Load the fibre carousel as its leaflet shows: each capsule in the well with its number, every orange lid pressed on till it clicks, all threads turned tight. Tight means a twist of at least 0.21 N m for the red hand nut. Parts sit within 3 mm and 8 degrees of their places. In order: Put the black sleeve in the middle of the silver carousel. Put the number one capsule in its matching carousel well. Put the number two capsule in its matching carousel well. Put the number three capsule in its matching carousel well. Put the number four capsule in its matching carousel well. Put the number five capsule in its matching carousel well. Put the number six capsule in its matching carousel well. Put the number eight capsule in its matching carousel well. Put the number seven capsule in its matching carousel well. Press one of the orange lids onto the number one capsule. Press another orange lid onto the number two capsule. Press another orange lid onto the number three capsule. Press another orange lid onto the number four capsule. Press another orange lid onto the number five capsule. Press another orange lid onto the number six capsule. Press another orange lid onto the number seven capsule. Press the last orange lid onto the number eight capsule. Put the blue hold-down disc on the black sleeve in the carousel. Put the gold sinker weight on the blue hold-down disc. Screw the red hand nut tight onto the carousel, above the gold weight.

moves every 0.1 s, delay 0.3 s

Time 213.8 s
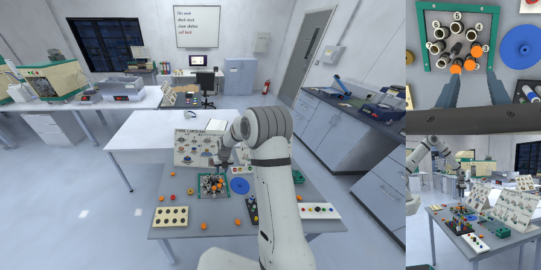C537 R528667381500600501598500519040e537543316

R480532457500490500500
R480532457500490500500
R480532457499491500500
R480532458499491500500
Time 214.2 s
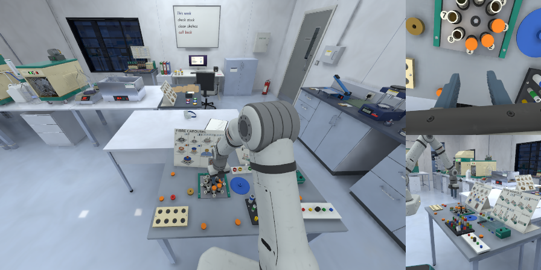C537 R520671363500600500595500532040e532538310

R480532457500491501500
R480532458500491501500
R481533458500491500500
R483532463500491500500
